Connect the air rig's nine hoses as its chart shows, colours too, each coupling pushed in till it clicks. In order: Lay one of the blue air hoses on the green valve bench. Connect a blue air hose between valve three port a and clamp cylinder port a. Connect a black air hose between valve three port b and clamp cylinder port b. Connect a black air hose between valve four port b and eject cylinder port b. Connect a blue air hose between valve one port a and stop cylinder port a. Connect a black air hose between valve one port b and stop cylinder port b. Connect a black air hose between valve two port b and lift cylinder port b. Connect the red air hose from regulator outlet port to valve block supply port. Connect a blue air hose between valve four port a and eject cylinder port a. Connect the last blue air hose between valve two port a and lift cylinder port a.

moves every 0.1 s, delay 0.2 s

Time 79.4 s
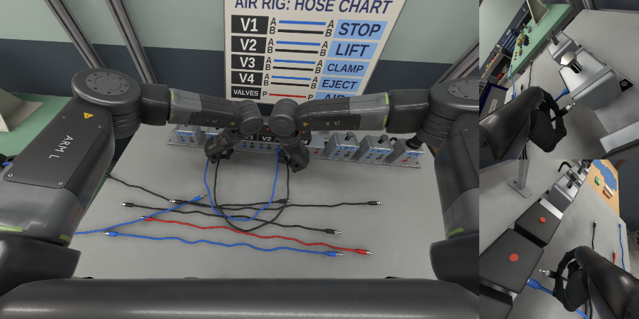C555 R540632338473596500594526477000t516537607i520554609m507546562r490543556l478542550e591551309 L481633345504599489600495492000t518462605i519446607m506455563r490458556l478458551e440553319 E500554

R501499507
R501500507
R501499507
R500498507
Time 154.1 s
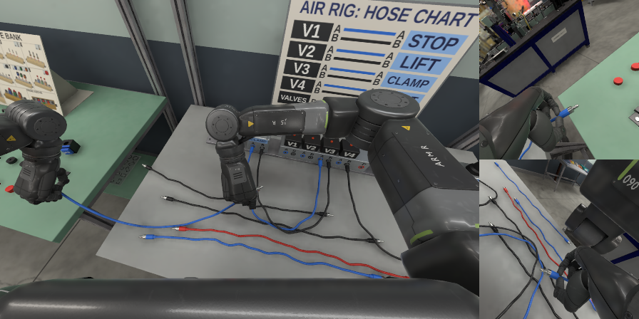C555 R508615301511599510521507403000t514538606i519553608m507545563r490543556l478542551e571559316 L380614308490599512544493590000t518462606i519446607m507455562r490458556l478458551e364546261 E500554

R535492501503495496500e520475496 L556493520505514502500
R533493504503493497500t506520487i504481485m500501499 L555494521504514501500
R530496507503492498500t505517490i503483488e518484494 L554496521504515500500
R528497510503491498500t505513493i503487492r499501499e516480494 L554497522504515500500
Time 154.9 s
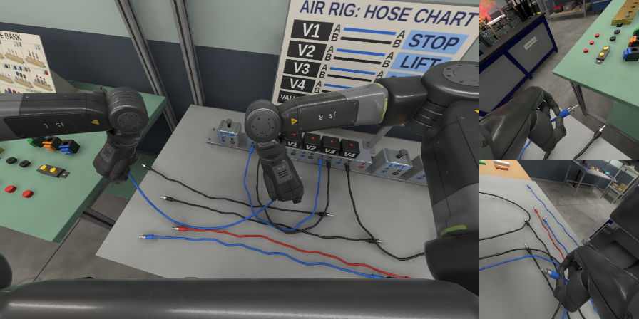C555 R533611305515597521539513409000t514537606i519553609m507546562r490543555l478542551e586544311 L423610324494596526574487566000t518462606i519446607m507455562r490458556l478458551e385538295 E500554

R521503515502485500500e512494494 L554502522502519498500
R518504516501483501500r500500501e512499494 L552503521501520498500
R513505516500482502500 L548505519500520498500
R509506516500482502500 L544506517499521497500
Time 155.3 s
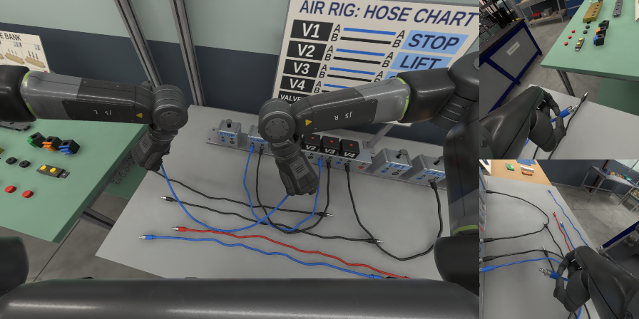C555 R541612311511596526555516418000t514537606i520553609m507546563r490543555l478542551e591541308 L443611333502596528587484546000t518462606i519446607m507455562r490458556l478458551e401536307 E500554

R503507516499481503500 L538507514498521497500
R499509515498481503500 L533509512497521498500
R495511515496481503500 L528511510495520499500
R492512516495481503500 L525512509494520499500
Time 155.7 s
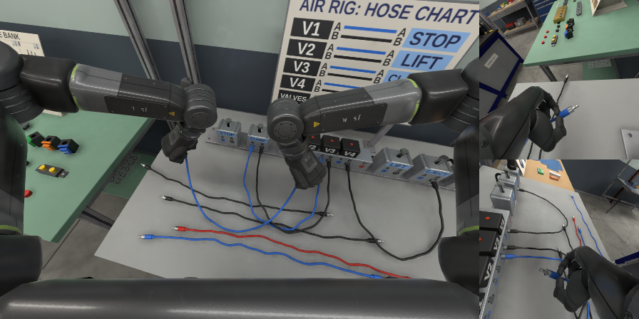C555 R543614319499597526575518437000t515537606i520553609m507546563r490543556l478542551e593541307 L462614340513596523597483518000t518461606i519446607m507455562r490458556l478458551e412537313 E500554

R491516518493482504500 L524515510493519499500
R491520520491484505500 L524518512492518499500
R492525522488488507500 L524524515491517500500
R494528523487492507500t505515492i503486490 L522527516490514501500
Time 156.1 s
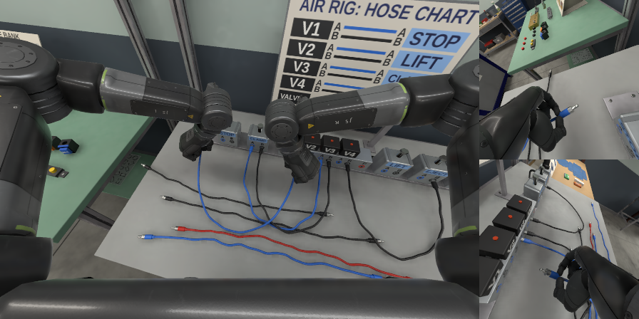C555 R540620324490598518586517453000t515537606i520553609m507546563r490543556l478542551e591545309 L471619343518598512598483497000t518461606i519446607m507455562r490458556l478458551e420541316 E500554

R496528521487497507500t505517490i503484488 L518526515490509501500
R497524516489500506500t506519488i504482486 L512521512492505501500
R498514509493501504500t506521486i505480484 L506512507
Rt506523484i505478482 L501504502499501500500
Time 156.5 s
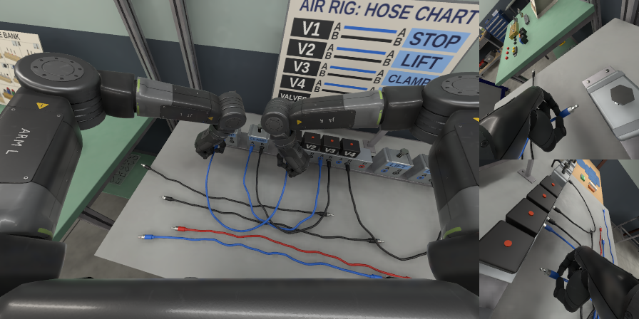C555 R538631332480598499589517457000t514537606i519553609m507546563r490543556l478542551e587553310 L479629348517598495597482483000t518461606i519446607m507455562r490458556l478458551e430548318 E500554

Ri505479483 L499499499
Rt506519488i504482486m500500499r500500499
Rt505514492i503486490m500500498r500501498l500501499
Rt504512493i502488492m500500499
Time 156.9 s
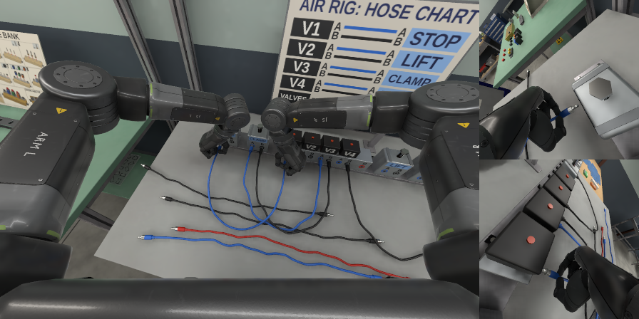C555 R538633333478597495588518456000t514538606i519553609m507546563r490543556l478542551e587554311 L480631349517598492597482482000t518461606i519446607m507455562r490458556l478458551e431549318 E500554

Rr500500499
R499499500m500500501r500499501l501499501 L498500499
hold
R498498499
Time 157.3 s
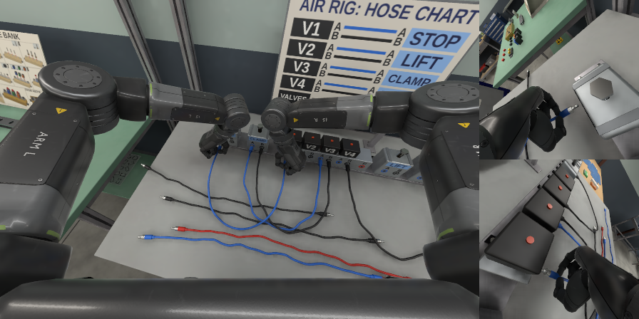C555 R538633334478597495588518456000t515537606i520553609m507546561r490544555l478543550e587554311 L480632349517598493597482482000t518461606i519446607m507455562r490458556l478458551e431549318 E500554

hold
hold
R500499499
R499500498500500497500
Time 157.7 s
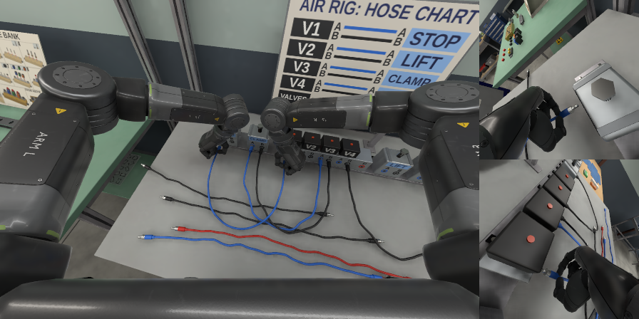C555 R537633334478597495588518456000t515537606i520553609m507546562r490543556l478542551e586554311 L479632349517598493597482482000t518461606i519446607m507455562r490458556l478458551e431549318 E500554

R498503497502499491500
R496506495503498486500
R495511495504497484500 L499499500
R496514495504498487500e474505507
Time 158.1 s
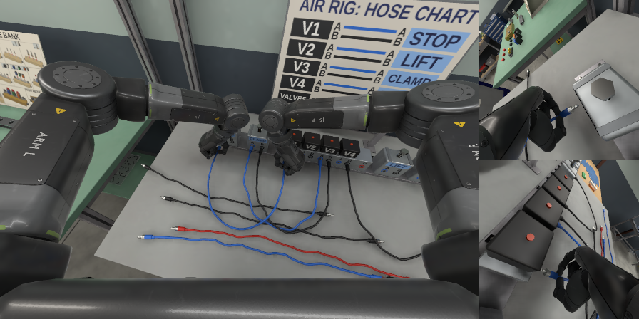C555 R537634333485599496590512457000t515537606i520553609m507546562r490543556l478542551e582554313 L479632349517598493597482482000t518461606i519446607m507455562r490458556l478458551e430549318 E500554

R498517497 Le501503500
R500514498501500497500
R500509499
R500502499 L500498499
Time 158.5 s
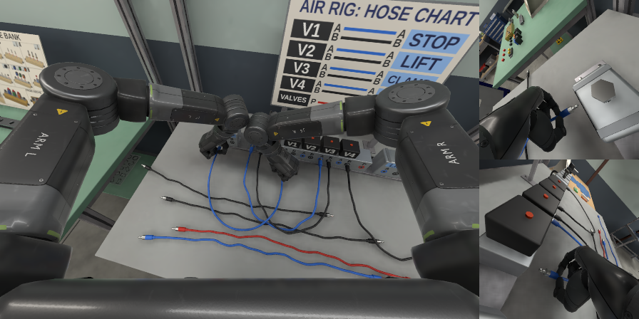C555 R537641332499600500591501459000t515537606i520553609m507546562r490543556l478542551e575558315 L479633350517598493597482482000t518461606i519446607m507455562r490458556l478458551e431551318 E500554

Rt504514492i502487491
Rt505516491i503485489
Rt505517490i502484488
Rt505512493i503489492m500499503r500499502l500499501
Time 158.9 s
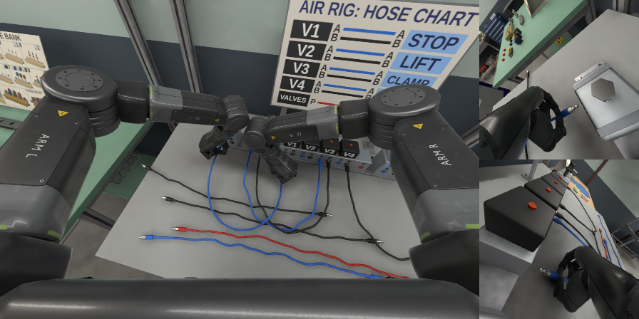C555 R537642333500600500591500459000t515537606i519553608m507546562r490543556l478542551e574558315 L479633350517598493597482482000t518461606i519446607m507455562r490458556l478458551e431551318 E500554

Rt504502498i501501497m500500504r500498506l501499503
Rt503494500i499510499m500499507r500498505l500499505
Rt503492501i498512500r500498507l500499505
Rt502491502i498511501m500500506r500499505l500499503
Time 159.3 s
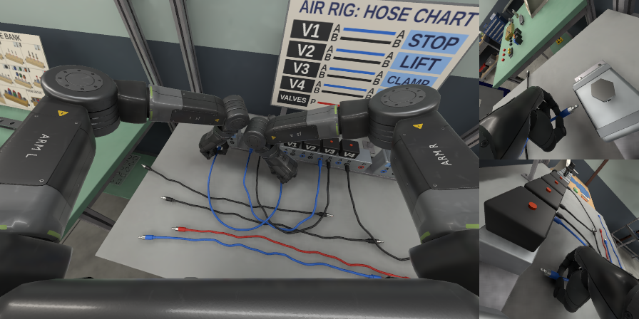C555 R537642332500600500591500459000t515537605i519554607m507545565r490541559l478541553e574558315 L479633350517598493597482482000t518461606i519446607m507455562r490458556l478458551e431551318 E500554

Rt501496501i499504501m500499505r500500504l500500502
Rt500499500m500499504r500500502l500500502
R500499499500499500500i500499500
R500500499500492500500
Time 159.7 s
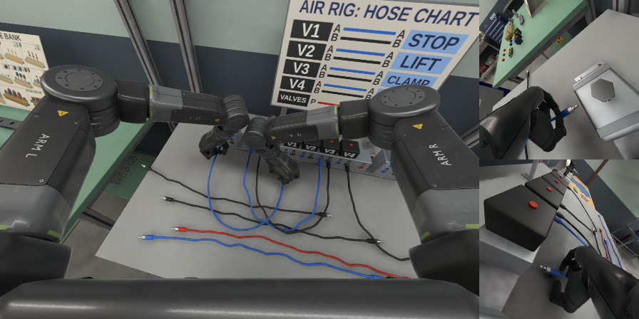C555 R537642332500600500591500459011t518529607i517565608m507544573r490540565l478540557e574558315 L479633350517598493597482482000t518461606i519446607m507455562r490458556l478458551e431551318 E500554

R500501499500486500500l501500501
R500501499500487500500
hold
Rl500499501
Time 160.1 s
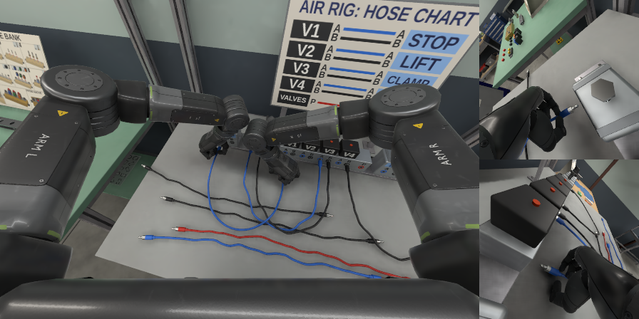C555 R537642332500600500595500470010t518529606i518564607m507543574r490540566l478540559e574557315 L479633350517598493597482482000t518461606i519446607m507455562r490458556l478458551e431551318 E500554

Ri500500501
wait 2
Rt500505500i500496501
hold
Ri500496501
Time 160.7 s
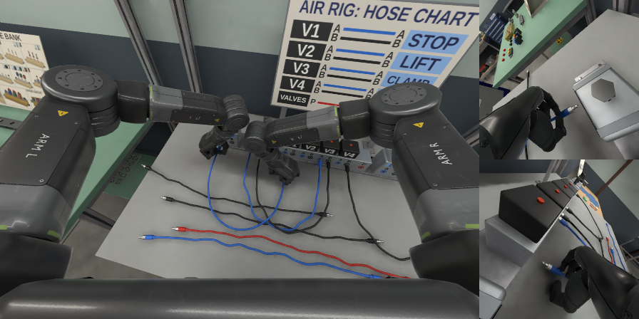C555 R537642332500600500596500473009t517529606i518564607m507543574r490540566l478539560e574557315 L479633350517598493597482482000t518461606i519446607m507455562r490458556l478458551e431551318 E500554

Ri500495500
Rt500501500i501495500
Rt500501500
Rt500502500i500496501
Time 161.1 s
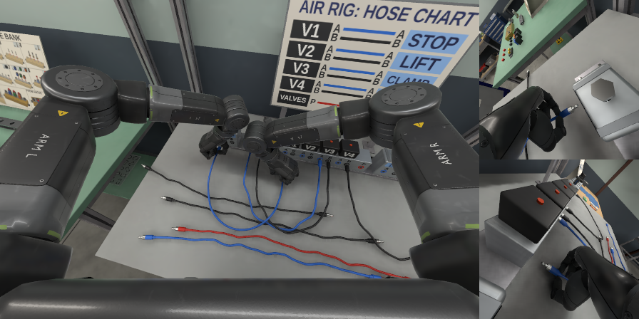C555 R537642332500600500596500473002t518534606i518559607m507543574r490540566l478539560e574557315 L479633350517598493597482482000t518461606i519446607m507455562r490458556l478458551e431551318 E500554

Rt500503500i500496501
Rt500499500i500500501
Rt501508496i502493496m500500499r500501499l501500499
Rt502517489i503485489m500500497r500500497l501500497
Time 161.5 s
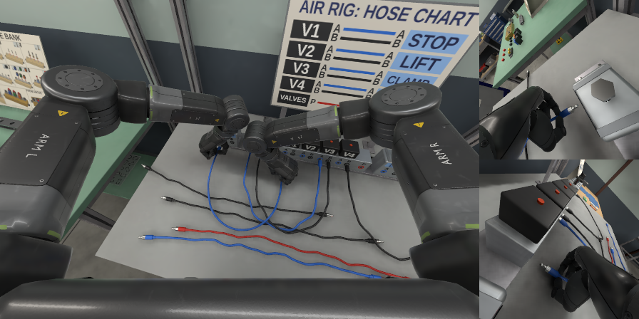C555 R537642333500600500596500473000t517535607i519555608m507543574r490540566l478539560e574557315 L479633350517598493597482482000t518461606i519446607m507455562r490458556l478458551e431551318 E500554

Rt503524484i504479484
R499497499t503522485i504480485m500500497r500500497
R499490499i504480486m500500497r500500497l501501497
R499482498m500500497
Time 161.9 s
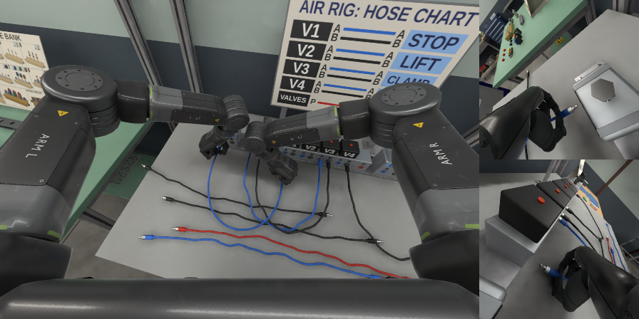C555 R537643332500600500596500473000t518538605i520554606m507543571r490540563l479539557e574557315 L479633350517598493597482482000t518461606i519446607m507455562r490458556l478458551e431551318 E500554

R500481498t503522485m500500497r500500497
R500487498m500500497r500500497l500500498
hold
Ri505479485m500500497r500501497l500500498
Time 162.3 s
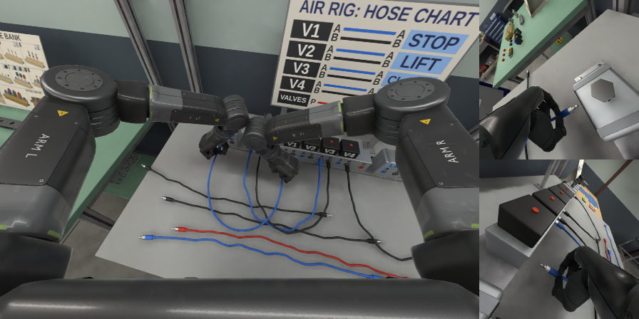C555 R537637332500600500596500473000t518538606i519554607m507543567r490540560l479540554e575554315 L479633350517598493597482482000t518461606i519446607m507455562r490458556l478458551e431551318 E500554

hold
hold
Rt503523484m500501498r499501499l500501499
hold
hold
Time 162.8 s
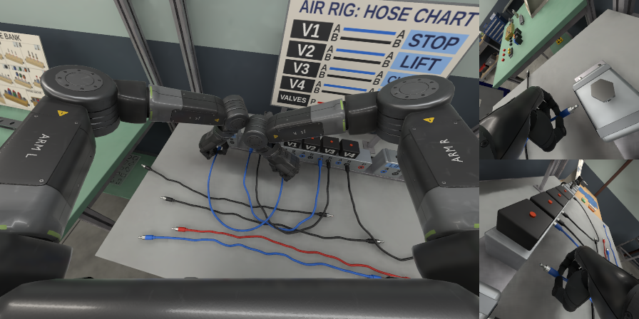C555 R537637332500600500596500473000t518538606i519554607m507544563r490541557l478541552e575554315 L479633350517598493597482482000t518461606i519446607m507455562r490458556l478458551e431551318 E500554

R499499498m500501500r500502499l500501499
hold
hold
R500499499
hold
hold
R500498499
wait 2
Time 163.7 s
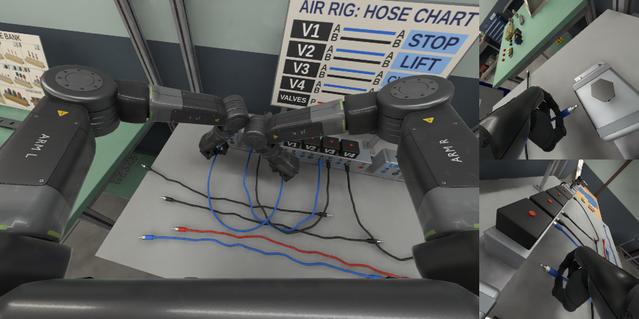C555 R536637332500600500596500473000t518538606i519554607m507545563r490543556l478542551e575554315 L479633350517598493597482482000t518461606i519446607m507455562r490458556l478458551e431551318 E500554

hold
R500495501501500507500
R501492503502500513500
R502488506501500514500
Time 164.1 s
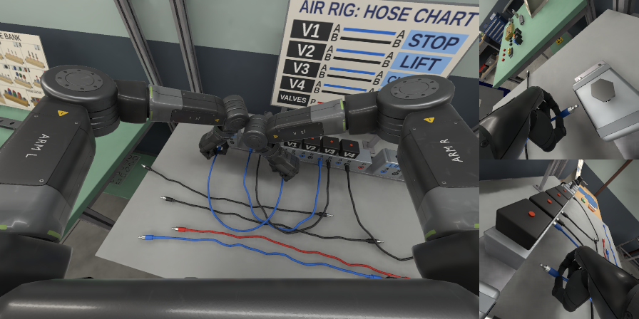C555 R536636332498600500596502473000t518538606i519554607m507545563r490543556l478542551e577553314 L479633350517598493597482482000t518461606i519446607m507455562r490458556l478458551e431551318 E500554

R501489506500500511500
R500492505
R499496502500500503500
hold
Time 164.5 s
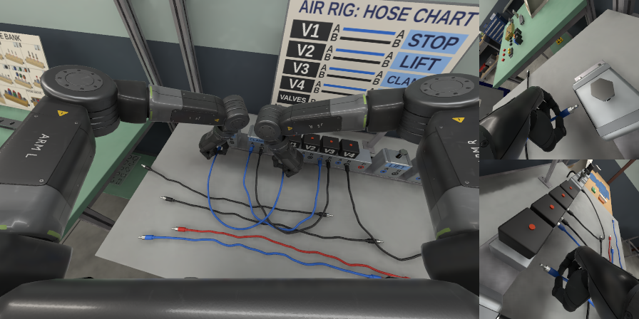C555 R536633334482598501595517473000t518538606i519554607m507545563r490543556l478542551e584551312 L479633350517598493597482482000t518461606i519446607m507455562r490458556l478458551e430551318 E500554

hold
hold
R501500502502501499500 L501500502501500501500
R501501506503502499500 L502501505502500501500
R501501508 L503501507
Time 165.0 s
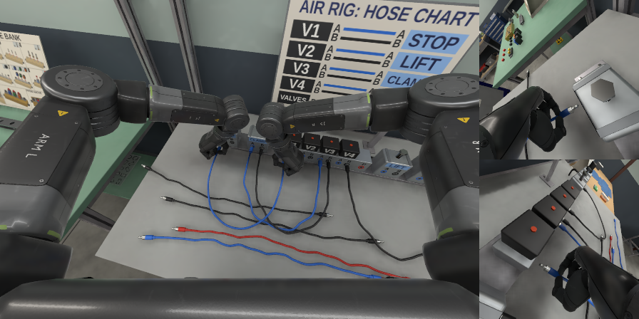C555 R536632335482598501595518473000t518538606i519554607m507545563r490543556l478542551e585551312 L479633350517598493597482482000t518461606i519446607m507455562r490458556l478458551e431551318 E500554

R501501508 L502501507
R502500508 L502500507
R502499508 L502499507
R502498507 L502498507
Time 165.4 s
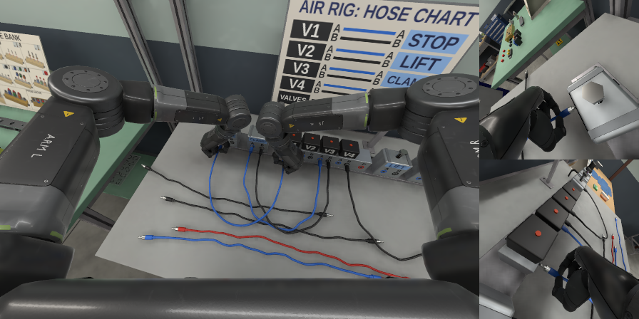C555 R537633338483598503594518472000t518538606i519554607m507545563r490543556l478542551e584551312 L480633353516599494597483482000t518461606i519446607m507455562r490458556l478458551e433552318 E500554

R502498506 L501498506
R502498506 L501499505
hold
hold
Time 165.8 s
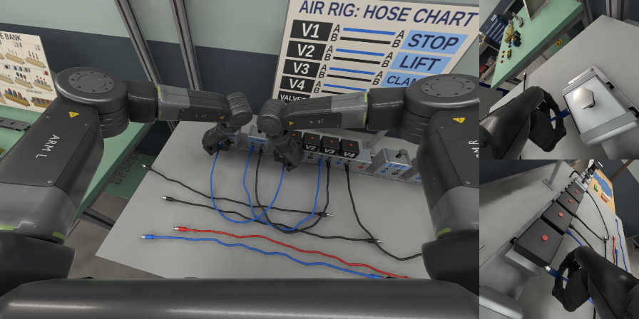C555 R538633340482598503594518472000t517538606i519554607m507545563r490543556l478542551e584552313 L481633356516599494597483482000t518461606i519446607m507455562r490458556l478458551e435552319 E500554

L500499504
hold
hold
R501499504 L500498503
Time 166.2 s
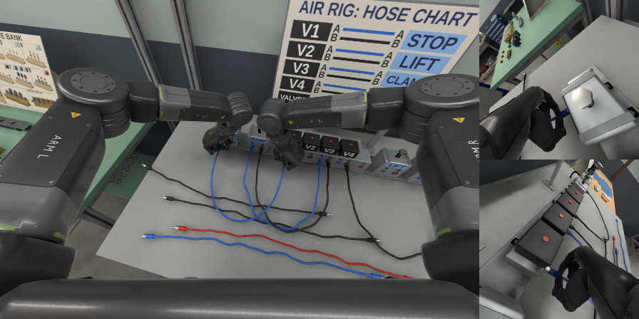C555 R538633341483598503594518472000t517538606i519554607m507545563r490543556l478542551e584552313 L481633356516599494597483482000t518461606i519446607m507455562r490458556l478458551e435552319 E500554

L501498504
R502498504
hold
L500499503
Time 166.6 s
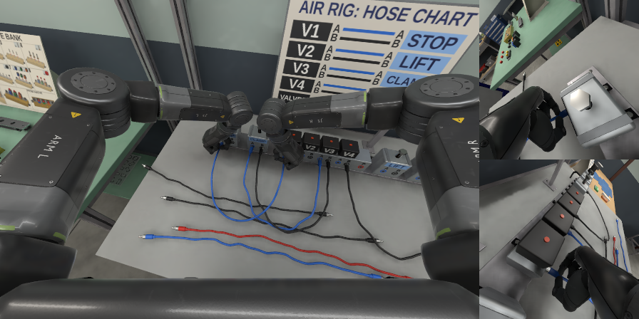C555 R538633341483598503594518472000t517538606i519554607m507545563r490543556l478542551e584552313 L481633357516599494597483482000t518461606i519446607m507455562r490458556l478458551e436552320 E500554

R501499504
R501499505
R501499507 L501499506
R502499509 L502499508
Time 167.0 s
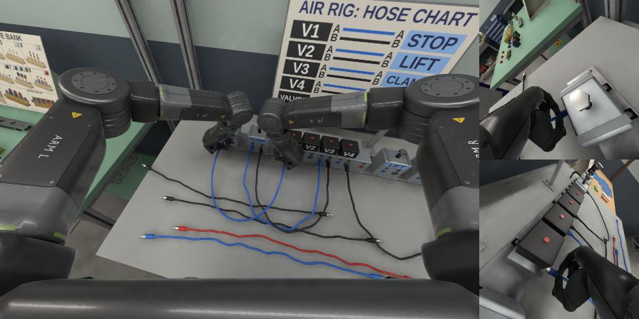C555 R538633341483598503594518472000t517538606i519554607m507545563r490543556l478542551e584552313 L481633357516599494597483482000t518461606i519446607m507455562r490458556l478458551e435552320 E500554

R503499512 L503499511
R504499514 L503499512
R504500514 L503499513
Rt504523483i505478484
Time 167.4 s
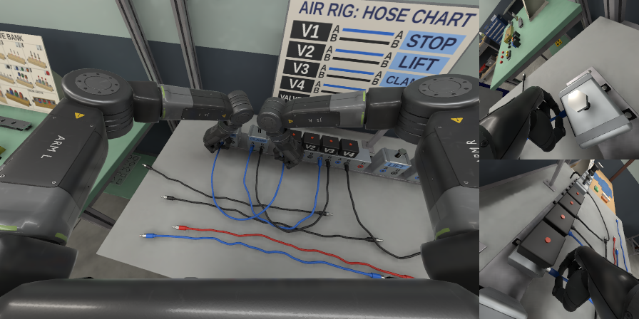C554 R538633343483598503594518472000t517538606i519554607m507545563r490543556l478542551e584552314 L482633359516599494597483482000t517461606i519446608m507455562r490458556l478458551e437553321 E500554

hold
R503499512
hold
hold
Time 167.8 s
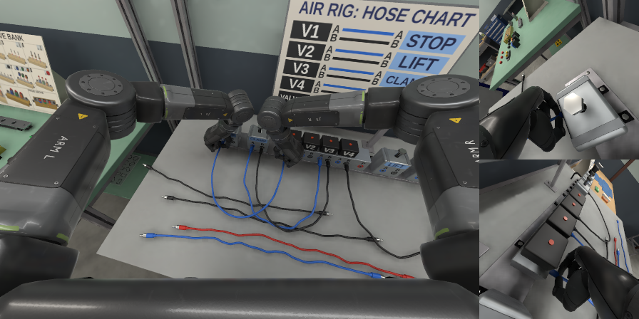C554 R538633344483598503594518472000t517538607i519554608m507545563r490543556l478542551e583552314 L482634359516599494597483482000t517461606i519446608m507455562r490458556l478458551e438553321 E500554

R501499505 L501499504
R500499501 L501499501
R498499498 L500499497
R498499496 L499499495
R498499496
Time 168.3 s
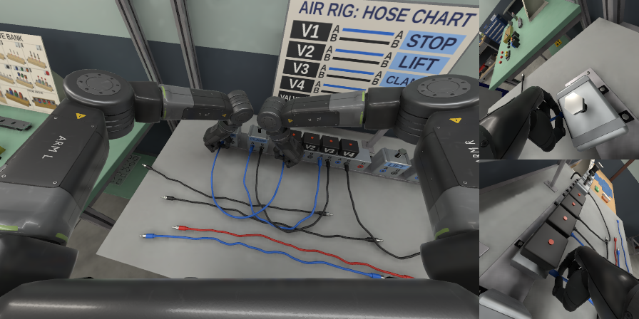C555 R538633343483598504594518472000t517538607i519554608m507545563r490543556l478542551e583552313 L482634358516599495597483482000t517461606i519446608m507455562r490458556l478458551e436553320 E500554

L500499496
Rt504522484i505479485 L500499496
Rt503519487i504482488m500500499
Rt503521486i504480486
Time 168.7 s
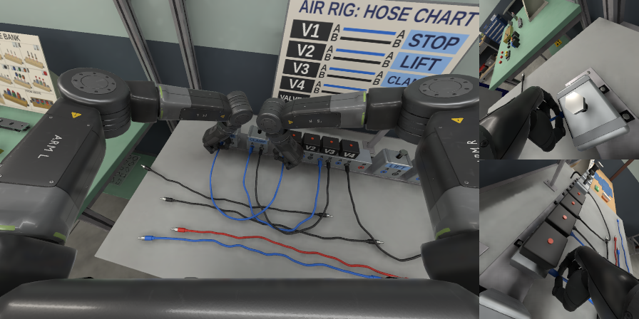C555 R537633341483598504594518472000t518538607i519554608m507545563r490543556l478542551e583552312 L481634356516599495597483482000t517461606i519446607m507455562r490458556l478458551e435552318 E500554

Rt503519487i504483488m500500501l500500501 Lt504480486i505520486m500500501r500499500l500500501
Rt501508495i501493494m500499505r500498503l501499503 Lt502490493i502509493m500501505r500501502
Rt500497500i499506499m500497508r500499505l501498507 Lt501503499i500495499m500502510r500501505l500501504
Rt500492500i499510500m499499506r500498506l501498505 Lt500509502i498490501m499501508r500502509l501502505
Rt500490500i499511500l500499503 Lt500510502i498489501m499500506
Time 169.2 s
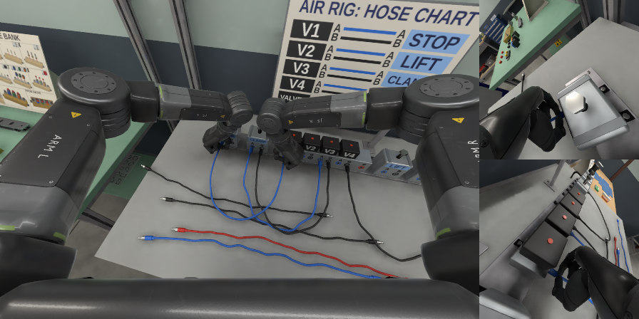C555 R537633341482598504594518472000t518538606i519554608m507544565r490542557l478541552e583552311 L481633356516599494597483482000t518462606i519446607m507456565r490458557l478458552e435552318 E500554

Rt500493500i499507501m500500502r500500502l500500502 Lm500500504
Rt500498500i500502500m500500502r500500502l500500502 Lt500502499i500498500m500500502r500500502l500500502
Rm500500504r500500502 Lm500500501
R500495499500501500500i500499500r500500502l500500502 L499495499l500500502
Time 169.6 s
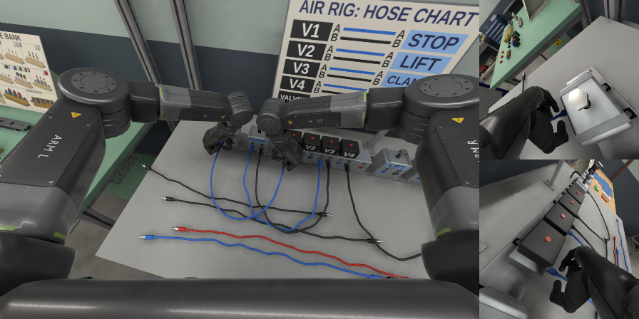C555 R537633341482598504594518472011t518529606i518565608m506543570r490541562l478540557e583552312 L481633356516599494597483482011t518472608i518434608m506457574r490460565l479460557e435552319 E500554

R500486497r500500502 L499487497i500501500
R499475490500504500500 L496478493500498500500
R499467480500508499500r500499501 L493472486500495500500
R500471473500513499500 L487473481500491500500l500501501
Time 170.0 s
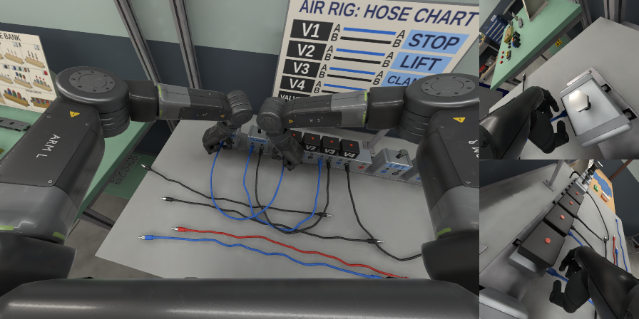C555 R537630340482598504594518471010t518529606i518565608m506543574r490541565l478539560e585549311 L481631356516599494597483482010t518471606i518435608m506456574r490460566l478460559e434550318 E500554

R505481471500518499500e510489495 L479479480500487501500
R509492472499521498500e513497494 L473488482500484502500
R510497475498521498500e513501494 L469494486500483502500l501500500
R511501476498521497500e513505494 L467499488500482503500
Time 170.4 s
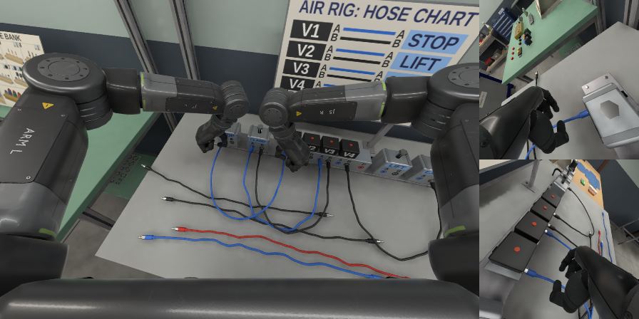C555 R538621331485599507587517454010t518530606i518565608m506543574r490540566l478540560e589545310 L475622350516599497599484495010t518470606i518435608m506457574r490460566l478461559e426545317 E500554

R512501477498521498500e513503493 L466500490500482503500
R512501477498521498500 L466501491499481503500
R513502478498521498500 L465502491499481503500
R513503478498521498500 L465503492499482503500
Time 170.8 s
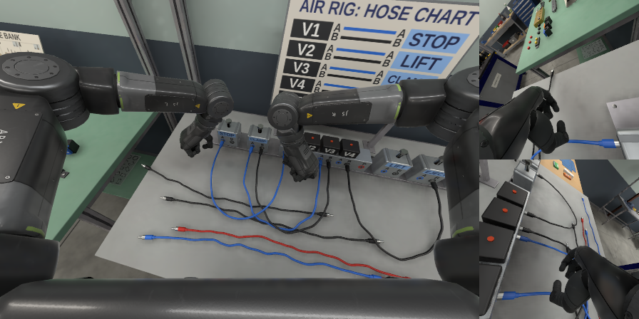C555 R543622322490599509571513431010t518530606i518565608m506543574r490540566l478540560e595547307 L463622346513599501597487519010t518470606i518435608m506457574r490460566l479461559e417545315 E500554

R513503478497521498500 L465503492499482503500
R513502478497521498500 L465503493499482503500
R513503479497521498500 L465503493499482503500
R514503479497521499500 L465503494499482503500
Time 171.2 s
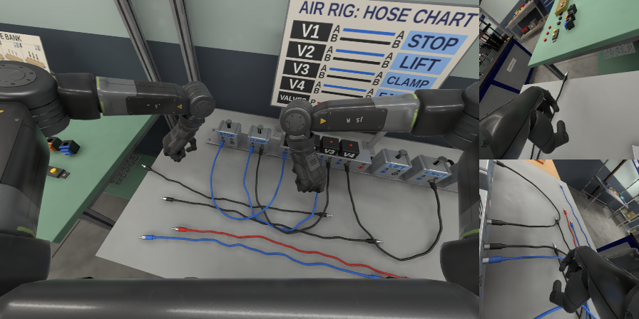C555 R548623314495600508549509413010t518530606i518565608m506543574r490540566l478540560e602549302 L449623343509600502590491542010t518470606i518435608m506457574r490460566l479461559e408546312 E500554

R514503479497521499500 L465503493498482503500
R514504479497521499500 L465503494498482503500
R514504479497521499500 L465504494498482503500
R514504480497521500500 L465504494498482503500
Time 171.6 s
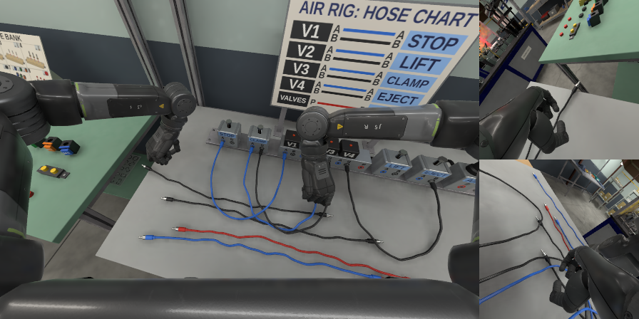C555 R554625306499600505523505403010t518530606i518565608m506543574r490540566l478540560e610550295 L435625341504600502578495563010t518470606i518435608m506457574r490460566l479461559e400548308 E500554

R514503480497521500500 L466504494498482503500
R511503484497516500500 L473502495499486502500
R506501490499509500500 L486501497499492501500
hold
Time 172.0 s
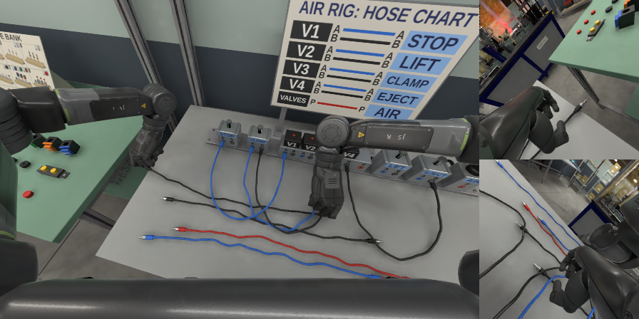C555 R559626298500600501495501400010t518530606i518565608m506543574r490540566l478540560e618552286 L422627339500600500560500580010t518470606i518435608m506457574r490460566l479461559e394550304 E500554

hold
hold
L500499499
hold
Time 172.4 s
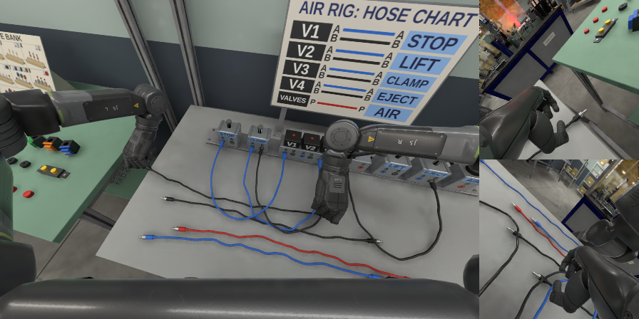C555 R560627297500600500490500400010t518530606i518565608m506543574r490540566l478540560e619552285 L420627339500600499557501582010t518470606i518435608m506457574r490460566l479461559e394550304 E500554

hold
L500498498
hold
hold
hold
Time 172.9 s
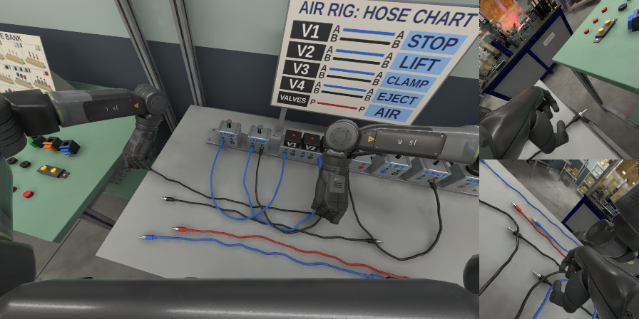C555 R560627297500600501490501400010t518530606i518565608m506543574r490540566l478540560e619552285 L420627339500600499557501582010t518470606i518435608m506457574r490460566l479461559e394550303 E500554

R506503498500501500500 L499504500501499500500
R513506497499502500500 L499510500501497500500
R517509496499503500500 L499513499500496500500
R516510496500503500500 L500513499500496500500
R514513496 L500512500501496500500
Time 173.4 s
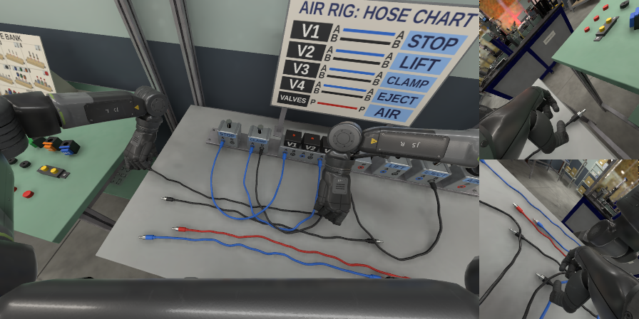C555 R564629296500600500488500401010t518530606i518565608m506543574r490540566l478540560e621553282 L420630339500600500555500584010t518470606i518435608m506457574r490460566l479461559e394551304 E500554

R512514497500502500500e503502495 L500512499501497500500
R508516498 L499511499500497500500e503503502
R505517499 L499511499500498500500
R501518498 L499510500501498500500
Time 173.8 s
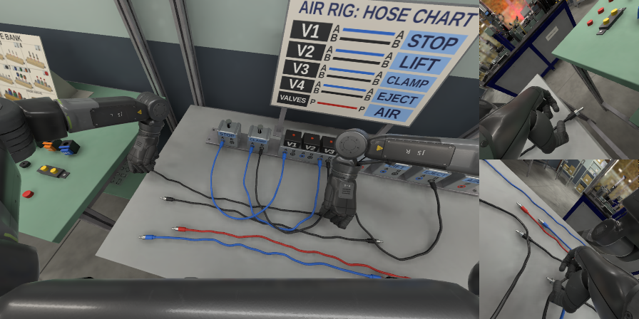C555 R568634296500600500485500401010t518530606i518565608m506543574r490540566l478540560e623554280 L419635339500600500551500586010t518470606i518435608m506457574r490460566l479461559e395554304 E500554

R499517499 L499510499501498500500
R493513500 L500509499500498500500
R487508501 L500508499
R483503501 L500507499
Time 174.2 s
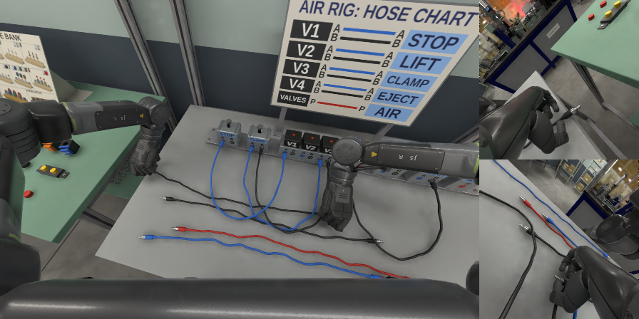C555 R568641296500600500485500401010t518529606i518565608m506543574r490540566l478540560e621557281 L419639339500600500548500588010t518470606i518435608m506457574r490460566l479461559e396555305 E500554

R481501501 L499506499
R482501501 L499505499501499500500
R484502501 L500505499
R490501500t499501500
